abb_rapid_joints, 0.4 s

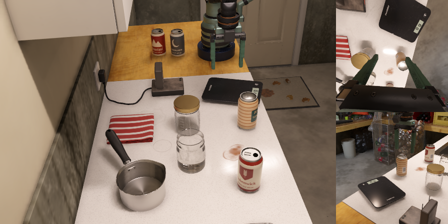R joints 3 33 73 74 -3, 497 -27 1116, 0 0 -100, 0 100 0, 80. Camera 1585 -204 1707, -82 -2 -58, 2 100 -7
MoveAbsJ [3.1,33.0,72.9,74.2,-3.1], vmax, fine, tool0;
g_MoveTo 80.0;

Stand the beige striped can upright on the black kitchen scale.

MoveAbsJ [-2.6,52.1,47.6,79.9,2.6], vmax, fine, tool0;
